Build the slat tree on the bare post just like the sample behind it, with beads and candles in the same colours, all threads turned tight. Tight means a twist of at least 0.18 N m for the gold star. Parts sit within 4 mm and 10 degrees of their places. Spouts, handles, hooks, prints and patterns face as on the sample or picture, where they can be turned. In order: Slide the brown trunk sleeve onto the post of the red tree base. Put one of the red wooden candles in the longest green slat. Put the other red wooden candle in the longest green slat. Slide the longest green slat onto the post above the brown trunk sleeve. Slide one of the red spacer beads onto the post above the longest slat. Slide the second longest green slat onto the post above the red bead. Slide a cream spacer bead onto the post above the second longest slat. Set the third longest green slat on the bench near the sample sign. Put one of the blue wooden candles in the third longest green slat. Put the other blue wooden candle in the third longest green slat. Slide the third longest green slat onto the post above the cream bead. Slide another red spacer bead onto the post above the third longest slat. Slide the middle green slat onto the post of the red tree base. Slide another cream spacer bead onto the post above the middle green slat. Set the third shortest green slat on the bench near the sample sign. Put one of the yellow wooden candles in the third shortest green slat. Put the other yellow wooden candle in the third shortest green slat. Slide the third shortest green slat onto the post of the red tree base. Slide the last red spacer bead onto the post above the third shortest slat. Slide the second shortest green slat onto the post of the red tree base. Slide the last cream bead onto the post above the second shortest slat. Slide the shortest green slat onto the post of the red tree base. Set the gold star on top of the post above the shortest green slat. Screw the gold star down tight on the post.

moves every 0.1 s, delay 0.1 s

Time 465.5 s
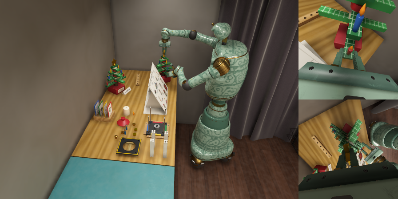C535 R537723772500600501591500459011e608677784 L551773748462564567587500549029e580737639

R500503499499514500500
hold
hold
R500503499499524500500
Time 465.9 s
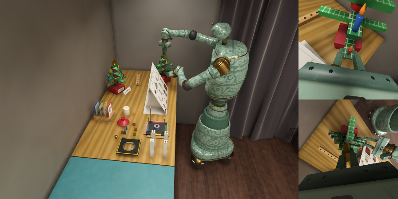C535 R537723772500600501582501443011e608677784 L551773748462564567587500549029e580737639

R500503499499543500500
R500503499499534500500
R500503499
hold
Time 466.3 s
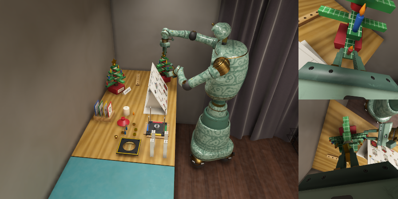C535 R537723771500600501554501416012e608678784 L551773748462564567587500549029e580737639

R500503499499503500500
hold
hold
R500503499499524500500
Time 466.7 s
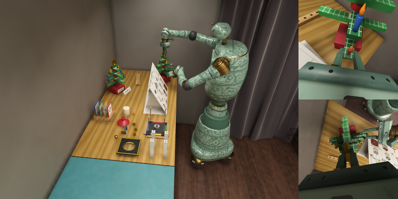C535 R537723771500600501553501415012e608678784 L551773748462564567587500549029e580737639

R500503499499543500500
R500503499499534500500
R500503499499515500500
hold
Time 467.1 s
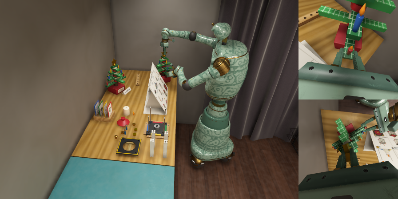C535 R537723771500600501517501401012e607680784 L551773748462564567587500549029e580737639

hold
R500503499499525500500e497509499
R500503499498543499500
R499503499498534500506
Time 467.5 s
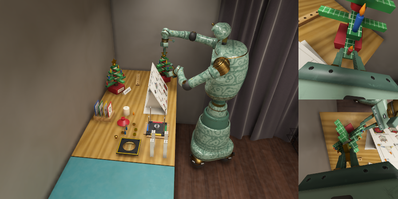C535 R537723771500600501496501400012e607682784 L551773748462564567587500549029e580737639

R500503499499516500506
R500503499499507500506
hold
hold
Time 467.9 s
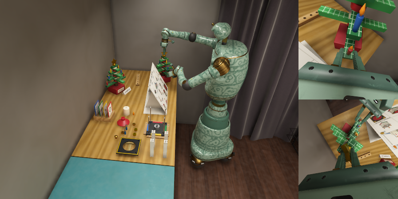C535 R537723771499600501477501403016e607682784 L550773748463564567587500549029e580736639

hold
R500503499499503499540
R500503499499503499540
R500500499499502500514
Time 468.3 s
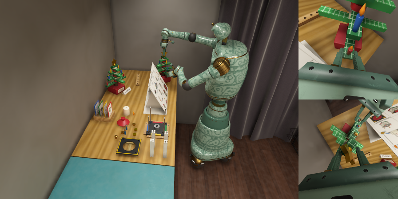C535 R537724771500600501475501403056e607682784 L551773748462564567587500549029e580737639

hold
R501496500 L500500500500500500525
R501489500
R501479500
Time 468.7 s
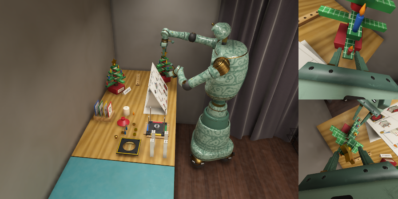C535 R537722771500600500474500403060e607681784 L551774748462564567587500549054e580737639

R501469499
R503469502
R507477506
R515488514 L502497497
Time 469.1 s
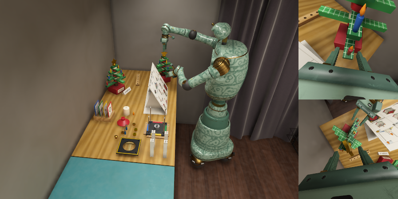C535 R538711772500600500474500403060e607674783 L551773748462564567587500549054e580737639

R524495523 L504492492
R528498528 L507487488
R527499526 L509486486500500499500
R522499520 L512492485501499498500
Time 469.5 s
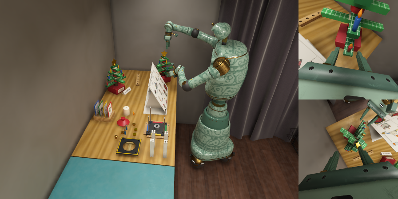C535 R548709783500600500474500403060e617674794 L553769743462564567587500549054e579737635

R516500514 L515501486502499496500
R509500508 L518507487503499494500
R504500503 L519510486503499493500
R501499500 L518510486503499493500
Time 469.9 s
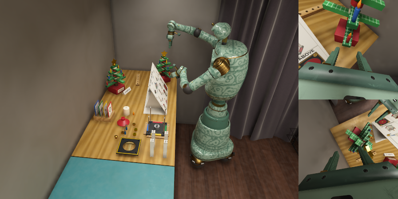C535 R553710787500600500474500403060e622675798 L560771738466565568586491551054e582741628

L516509486502499493500
L512506489501499495500
L508504493501499497500
L505503496501499498500
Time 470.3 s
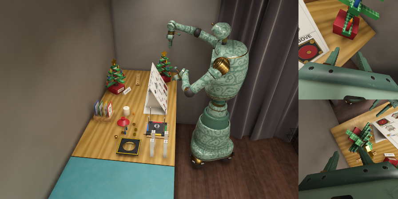C535 R553710787500600500474500403060e621675797 L566774733470565570584483552054e584744623

hold
hold
hold
hold
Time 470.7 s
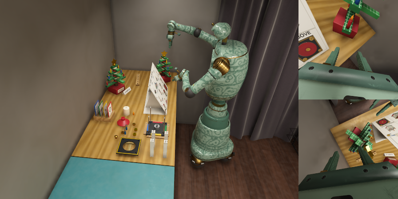C535 R553710787500600500474500403060e621675797 L566774733470565570583482552054e584744622

hold
hold
hold
hold
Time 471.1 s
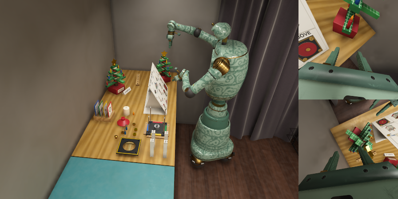C535 R553710787500600500474500403060e621675797 L566774733470565570583482552054e584744622

hold
hold
hold
hold
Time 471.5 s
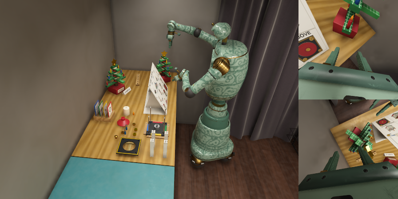C535 R553710787500600500474500403060e621675797 L566774733470565570583482552054e584744622

done
